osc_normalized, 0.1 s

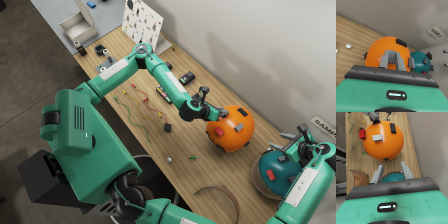R 649 -412 330, 5 65 -76, 100 -1 5, 51. L 602 -160 285, 74 -26 -62, 0 -92 39, 20. Base. Camera 202 -427 1205, 20 42 -89, 78 -62 -12

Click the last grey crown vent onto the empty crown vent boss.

[0.000, 0.000, 0.000, 0.000, 0.000, 0.000, 0.07, 0.004, -0.010, -0.019, 0.000, 0.000, 0.000, 1.00, 0.000, 0.000, 0.000]
